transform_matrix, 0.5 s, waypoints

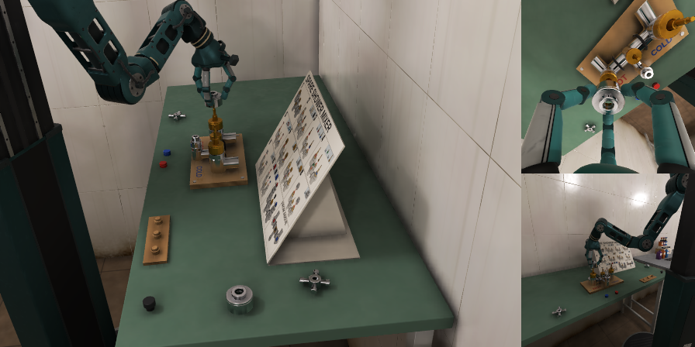R 179 447 1017, 0 0 -100, -77 -64 0, 44, tips 0 -29 152, 27 15 152, -26 15 152. Base. Camera 777 -772 1544, -31 81 -50, 94 33 -5
matrix: 0.637 -0.771 -0.003 0.179 -0.771 -0.637 0.002 0.447 -0.004 0.001 -1.000 1.017; gripper: 0.044; thumb: 0.000 -0.029 0.152; index: 0.027 0.015 0.152; middle: -0.026 0.015 0.152
base: 0.000 0.000 0.000

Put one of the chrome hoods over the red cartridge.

matrix: 0.637 -0.771 -0.001 0.179 -0.771 -0.637 0.009 0.447 -0.008 -0.005 -1.000 0.985; gripper: 0.029; thumb: 0.000 -0.017 0.148; index: 0.009 0.006 0.146; middle: -0.009 0.006 0.145
